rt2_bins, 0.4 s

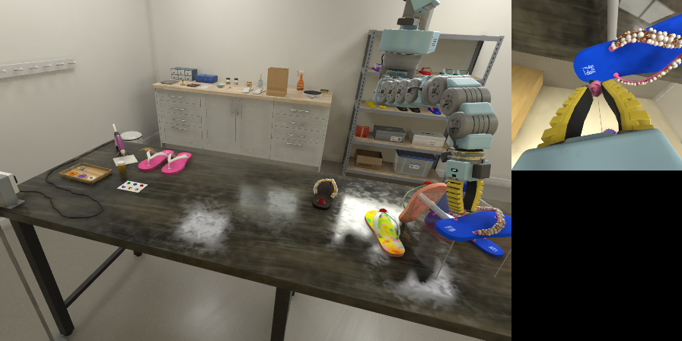R 806 354 1179, 19 23 -95, -77 64 0, 17. Base. Camera 1630 245 1589, -74 -50 -46, -58 82 4

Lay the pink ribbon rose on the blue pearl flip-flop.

0 130 128 100 126 130 136 219 128 128 128
